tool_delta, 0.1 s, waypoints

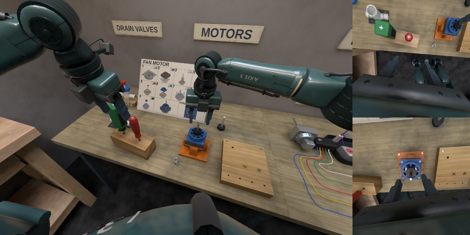R 88 338 369, 0 100 1, 99 0 -13, 52. L -169 228 285, 9 98 19, 90 0 -43, 65. Base. Head 10 41. Camera 511, 0 66 75, 100 0 0

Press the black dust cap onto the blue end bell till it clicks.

R488517470499500501500 L500500500500501501500 B500500500 E499500
